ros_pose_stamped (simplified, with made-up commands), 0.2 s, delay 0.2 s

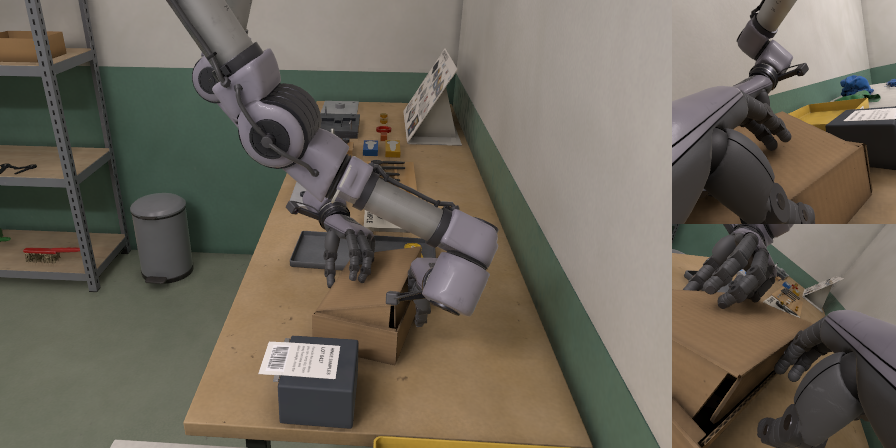R 399 -44 898, -12 33 -94, -24 91 35, 46, tips 15 16 124, 23 76 125, 5 78 125, -11 40 66, -27 38 59. L 254 -3 905, 15 -68 -72, -72 42 -55, 65, tips 15 -7 124, 24 -87 126, 5 -88 125, -11 -40 66, -27 -38 60. Base. Camera 480 -883 1468, -24 86 -44, 96 27 0
right_pose: {position: {x: 0.3990, y: -0.0440, z: 0.8978}, orientation: {x: 0.128, y: -0.976, z: -0.174, w: 0.038}}
right_gripper: {position: 0.0461}
right_thumb: {thumb_x: 0.0150, thumb_y: 0.0158, thumb_z: 0.1245}
right_index: {index_x: 0.0231, index_y: 0.0759, index_z: 0.1253}
right_middle: {middle_x: 0.0050, middle_y: 0.0780, middle_z: 0.1252}
right_ring: {ring_x: -0.0113, ring_y: 0.0403, ring_z: 0.0660}
right_little: {little_x: -0.0271, little_y: 0.0379, little_z: 0.0593}
left_pose: {position: {x: 0.2539, y: -0.0031, z: 0.9050}, orientation: {x: 0.394, y: -0.838, z: 0.367, w: 0.084}}
left_gripper: {position: 0.0655}
left_thumb: {thumb_x: 0.0148, thumb_y: -0.0071, thumb_z: 0.1245}
left_index: {index_x: 0.0241, index_y: -0.0870, index_z: 0.1258}
left_middle: {middle_x: 0.0050, middle_y: -0.0882, middle_z: 0.1254}
left_ring: {ring_x: -0.0113, ring_y: -0.0398, ring_z: 0.0660}
left_little: {little_x: -0.0270, little_y: -0.0376, little_z: 0.0595}
base: {forward: 0.0000, left: 0.0000, turn_left: 0.000}

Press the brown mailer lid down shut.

right_pose: {position: {x: 0.4040, y: -0.0321, z: 0.9299}, orientation: {x: 0.108, y: -0.975, z: -0.195, w: 0.008}}
right_gripper: {position: 0.0495}
right_thumb: {thumb_x: 0.0150, thumb_y: 0.0155, thumb_z: 0.1245}
right_index: {index_x: 0.0241, index_y: 0.0824, index_z: 0.1253}
right_middle: {middle_x: 0.0050, middle_y: 0.0777, middle_z: 0.1251}
right_ring: {ring_x: -0.0114, ring_y: 0.0404, ring_z: 0.0656}
right_little: {little_x: -0.0274, little_y: 0.0378, little_z: 0.0594}
left_pose: {position: {x: 0.2536, y: -0.0025, z: 0.8982}, orientation: {x: 0.407, y: -0.838, z: 0.347, w: 0.111}}
left_gripper: {position: 0.0613}
left_thumb: {thumb_x: 0.0149, thumb_y: -0.0069, thumb_z: 0.1245}
left_index: {index_x: 0.0237, index_y: -0.0872, index_z: 0.1257}
left_middle: {middle_x: 0.0050, middle_y: -0.0791, middle_z: 0.1254}
left_ring: {ring_x: -0.0115, ring_y: -0.0398, ring_z: 0.0661}
left_little: {little_x: -0.0273, little_y: -0.0374, little_z: 0.0600}
base: {forward: 0.0000, left: 0.0002, turn_left: 0.000}
